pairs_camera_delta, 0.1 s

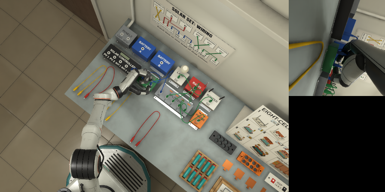R 41 -67 1383, 92 16 34, 13 -98 11, 10, tips 25 44 155, 25 89 156, 9 62 106, -14 57 94, -30 55 84. Base. Camera 1404, 1 -16 -99

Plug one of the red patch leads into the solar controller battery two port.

position x=-3 y=-1 z=-3 grip=-1 thumb thumb_x=+0 thumb_y=-1 thumb_z=+0 index index_x=+0 index_y=+0 index_z=+0 middle middle_x=+0 middle_y=+0 middle_z=+0 ring ring_x=+0 ring_y=+0 ring_z=+0 little little_x=+0 little_y=+0 little_z=-1 | base forward=+0 left=+0 turn_left=+0.0
